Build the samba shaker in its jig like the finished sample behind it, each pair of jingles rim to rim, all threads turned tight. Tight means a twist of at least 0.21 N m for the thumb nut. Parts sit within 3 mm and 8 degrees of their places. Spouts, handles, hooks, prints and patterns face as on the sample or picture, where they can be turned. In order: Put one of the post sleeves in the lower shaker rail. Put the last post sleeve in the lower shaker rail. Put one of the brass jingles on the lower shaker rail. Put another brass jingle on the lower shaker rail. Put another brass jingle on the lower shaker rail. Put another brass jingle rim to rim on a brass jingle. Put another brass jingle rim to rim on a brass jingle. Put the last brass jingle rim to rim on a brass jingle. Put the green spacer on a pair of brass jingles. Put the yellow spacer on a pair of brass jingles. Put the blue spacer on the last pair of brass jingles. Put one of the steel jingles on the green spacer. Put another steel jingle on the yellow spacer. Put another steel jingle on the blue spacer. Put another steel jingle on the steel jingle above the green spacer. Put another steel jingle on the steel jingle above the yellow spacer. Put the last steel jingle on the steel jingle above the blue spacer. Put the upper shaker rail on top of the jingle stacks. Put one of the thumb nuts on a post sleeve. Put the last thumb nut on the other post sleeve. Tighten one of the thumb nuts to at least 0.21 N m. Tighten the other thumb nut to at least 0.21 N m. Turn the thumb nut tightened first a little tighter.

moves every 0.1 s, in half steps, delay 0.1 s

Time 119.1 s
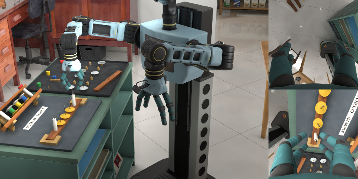C525 R424700684500600500400500502032t519476631i519524631m481524631r481476631e428650760 L515666556500600500434500575112t519566631i519434631m481434631r481566631e576634595

hold
hold
hold
hold
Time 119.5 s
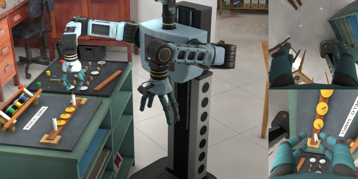C525 R425700683500600501400500501032t519476631i519524631m481524631r481476631e427650760 L517668555500600500433500574112t519566631i519434631m481434631r481566631e578634598

hold
hold
hold
hold
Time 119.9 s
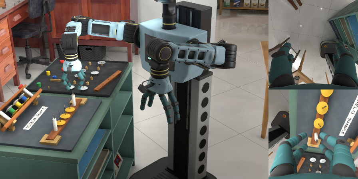C525 R425700684500600500400500501032t519476631i519524631m481524631r481476631e427650760 L518667556500600500433500574112t519566631i519434631m481434631r481566631e578634598

hold
hold
R496498509500502500500
R489496517500504500500
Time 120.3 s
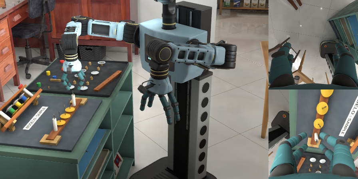C525 R425700684500600500400500501032t519476631i519524631m481524631r481476631e427650760 L518667556500600500433500574112t519566631i519434631m481434631r481566631e578634598

R480492531500506500500
R469488545500506500500
R456484564500506500500
R445480579500506500500
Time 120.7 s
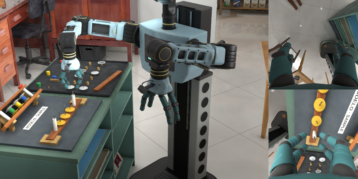C525 R422699688500600500400500503032t519476631i519524631m481524631r481476631e427651764 L518667556500600500433500574112t519566631i519434631m481434631r481566631e578634598

R432478596500506500500
R422476608500506500500
R415474620500508502500
R410472625500508502500
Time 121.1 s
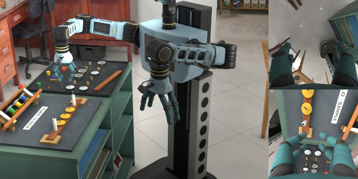C525 R411696702501600500400501507032t519476631i519524631m481524631r481476631e431652776 L518667556500600500433500574112t519566631i519434631m481434631r481566631e578634598

R406476630502508502500
R406484630
R410510627502506500500
R413538622502506502500
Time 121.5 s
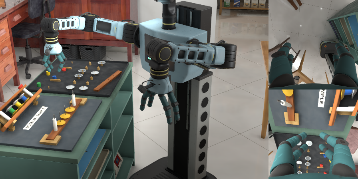C525 R395692723500600500401500511032t519476631i519524631m481524631r481476631e436654786 L518667556500600500433500574112t519566631i519434631m481434631r481566631e578634598

R416566618502506502500
R419580613502506502500
R422588608500508502500
R427588601
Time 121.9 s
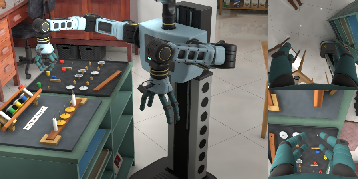C525 R381700743501600500401501515032t519476631i519524631m481524631r481476631e439656791 L517667556500600500433500574112t519566631i519434631m481434631r481566631e578634598

R435582591501506504500
R446576576503506504500
R459570558503508504500e488504482 Le498500500
R472562541
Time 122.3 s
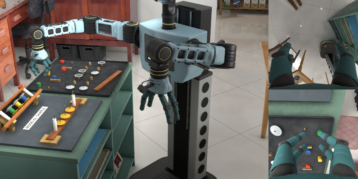C525 R369715759501600499402501518032t519476631i519524631m481524631r481476631e439658790 L517667556500600500433500574112t519566631i519434631m481434631r481566631e578634598

R484548522500506502500
R494534511
R499520504
hold
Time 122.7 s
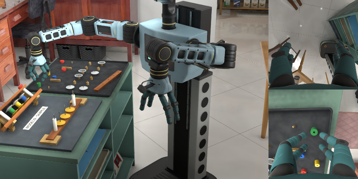C525 R365724764501600500402501522032t519476631i519524631m481524631r481476631e437659788 L517667556500600500433500574112t519566631i519434631m481434631r481566631e578634598

hold
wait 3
R504498499
R504498497
hold
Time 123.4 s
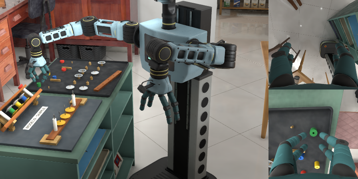C525 R365725764500600500402500522032t519476631i519524631m481524631r481476631e437659788 L517667556500600500433500574112t519566631i519434631m481434631r481566631e578634598

hold
hold
hold
R502506502
R500514502
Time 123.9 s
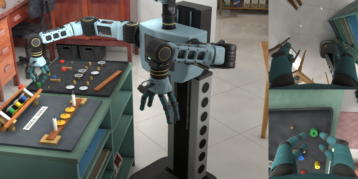C525 R365725764500600500402500522032t519476631i519524631m481524631r481476631e437659788 L517667556500600500433500574112t519566631i519434631m481434631r481566631e578634598

R500520502
R500522502t500505500i500495500m500495500r500505500
R500518502
R502512502t500505500m500495500r500505500
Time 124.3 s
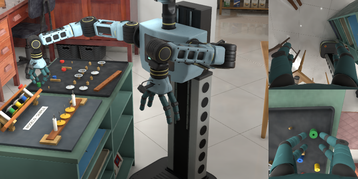C525 R365728764500600500402500522031t519477631i519524631m481524631r481476631e437660787 L517667556500600500433500574112t519566631i519434631m481434631r481566631e578634598

Rt500505500i500495500m500495500r500505500
Rt500502500i500498500m500498500r500502500
Rt500504499i500495499m500494499r500506499
Rt500507497i500490496m500490496r500510496
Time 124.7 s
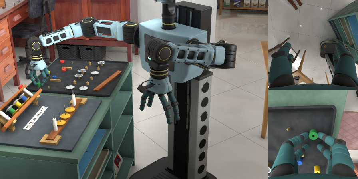C525 R365730764500600500402500522020t519483631i519518631m481518631r481482631e437660787 L517667556500600500433500574112t519566631i519434631m481434631r481566631e578634598

Rt500509497i500486495m500487495r500513495
hold
hold
R502492500r500503499
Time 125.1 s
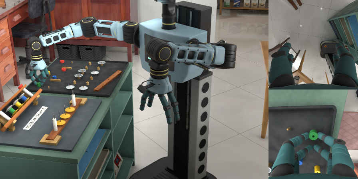C525 R365730764500600500402500522016t519484630i519517630m481507627r481493627e437660787 L517667556500600500433500574112t519566631i519434631m481434631r481566631e578634598

R502484500
R502470498i500488496
R505458495
R508446482t500507498i500489497m500498500r500501500
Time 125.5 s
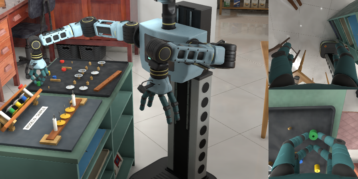C525 R365728764500600500403500522016t519484630i519517630m481507627r481493627e437660787 L517667556500600500433500574112t519566631i519434631m481434631r481566631e578634598

R516436468m500499500
R523428452t500506498
R530422437i500490497m500499500r500500501
R537416421t500504499i500492498m500501501r500499501
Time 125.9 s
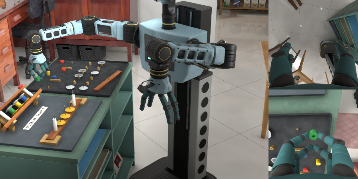C525 R367718760500600500402500522016t519485631i519517631m481507628r481493628e438658789 L517667556500600500433500574112t519566631i519434631m481434631r481566631e578634598

R542410408i500493498m500503501r500498501
R546404396t500503499i500494498m500503501r500497501
R549402390t500502499i500495498m500504501r500496501e480474463
R553414381i500496498m500504501r500496501e477470456
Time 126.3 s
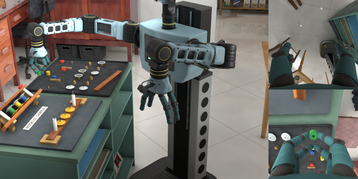C525 R373704745500600500403500522017t519484631i519517631m481509629r481491629e437656787 L517667556500600500433500574112t519566631i519434631m481434631r481566631e578634598

R557432372500498500500
R561458363t500505499i500493498m500499500r500501500
R564482358t500507498i500488496m500493498r500507498
R564500354t500508498i500487496m500492497r500508497
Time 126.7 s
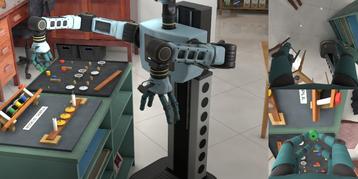C525 R382691724499600501402499522017t519484631i519517631m481512629r481488630e433651780 L517667556500600500433500574112t519566631i519434631m481434631r481566631e578634598

R566512354t500508497m500493497
R566520354t500507498i500490497m500498499r500502499e477490407
R566524354498500498500t500505499i500492498m500501501r500498501e481490400
R564524354t500504499i500494498m500503501r500497501e485494391
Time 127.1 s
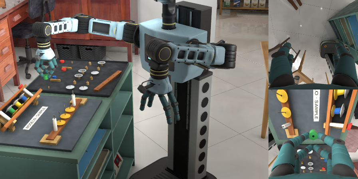C525 R392692699499600501402499521016t519484631i519517631m481507628r481493628e428650766 L517667556500600500433500574112t519566631i519434631m481434631r481566631e578634598

R564524354t500503500i500495499m500504502r500496502e492498383
R562524358t500502500i500496499m500505502r500496502e499502380
R561524363r500496502e510502380
R554526376t500502499i500497499m500504501r500496501e516508390
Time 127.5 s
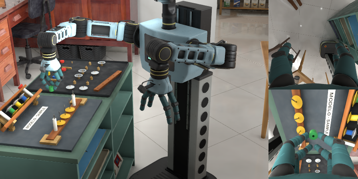C525 R403696675500600501402500522017t519484632i519517631m481510629r481490630e426649747 L518667556500600500433500574112t519566631i519434631m481434631r481566631e578634598

R547530394e520506400
R536536419t500502499i500498499e519514423
R527540443498498500500
R514538469m500501500r500499500
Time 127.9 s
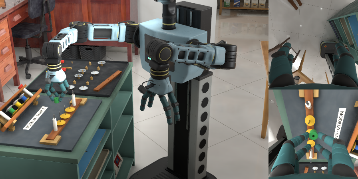C525 R411701655500600501402500521018t519484631i519518631m481514630r481486631e429650730 L518667556500600500433500574112t519566631i519434631m481434631r481566631e578634598

R505532487i500496499m500499500r500500499
R502520498i500495498r500501499
Rt500503499i500494498m500497499r500503499
Rt500504499i500493498m500497499
